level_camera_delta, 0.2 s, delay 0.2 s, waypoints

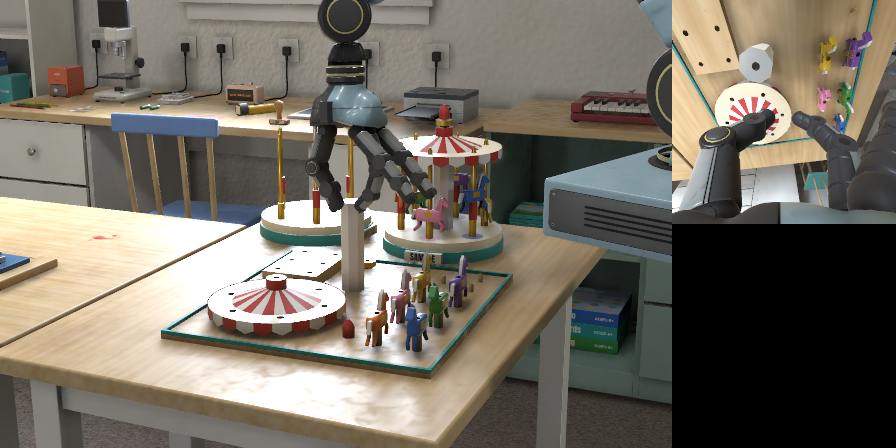R 15 394 1620, 2 99 -11, 84 -8 -54, 22, tips 0 -24 176, 30 124 157, 0 21 178, -30 124 157. Base. Camera 575, 0 26 97, 100 1 0

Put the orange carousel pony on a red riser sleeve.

R529533391498482500501t500500500i500500500m500500501r500500500 B499500500
